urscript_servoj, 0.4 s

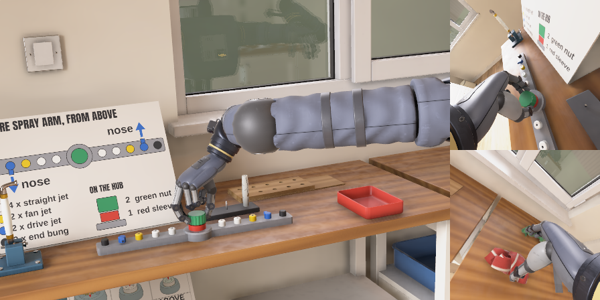R joints 86 40 -62 108 -119 98 -122, 559 -155 1052, 0 0 -100, 100 0 0, 96, tips 15 -12 123, 21 106 124, 4 106 125, -13 107 122, -28 104 102. L joints 79 73 -89 81 54 -94 112, 478 620 849, -1 0 -100, 23 -97 0, 33, tips 15 -23 124, 24 -70 125, 6 -70 124, -10 -40 64, -22 -39 58. Torso joints 619. Base. Camera -806 761 1314, 96 -16 -24, -18 -98 -6
servoj([1.5069, 0.6963, -1.0789, 1.8868, -2.0746, 1.7173, -2.1235]) # right
rq_move(0) # right
set_thumb([0.015, -0.012, 0.123]) # right
set_index([0.021, 0.106, 0.124]) # right
set_middle([0.004, 0.106, 0.125]) # right
set_ring([-0.013, 0.107, 0.122]) # right
set_little([-0.028, 0.104, 0.102]) # right
servoj([1.3753, 1.2774, -1.5456, 1.4057, 0.9457, -1.6489, 1.9565]) # left
rq_move(169) # left
set_thumb([0.015, -0.023, 0.124]) # left
set_index([0.024, -0.070, 0.125]) # left
set_middle([0.006, -0.070, 0.124]) # left
set_ring([-0.010, -0.040, 0.064]) # left
set_little([-0.022, -0.039, 0.058]) # left
set_torso([0.619])
set_base([0.000, 0.000, 0.0000])

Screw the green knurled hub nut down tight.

servoj([1.5094, 0.6891, -1.0813, 1.8837, -2.0765, 1.7207, -2.1212]) # right
servoj([1.3439, 1.3582, -1.5503, 1.4966, 0.8943, -1.4747, 1.7746]) # left
rq_move(208) # left
set_thumb([0.017, -0.046, 0.117]) # left
set_index([0.022, -0.058, 0.122]) # left
set_middle([0.006, -0.060, 0.121]) # left
set_ring([-0.010, -0.040, 0.059]) # left
set_little([-0.020, -0.040, 0.054]) # left
set_base([0.000, 0.000, 0.0003])
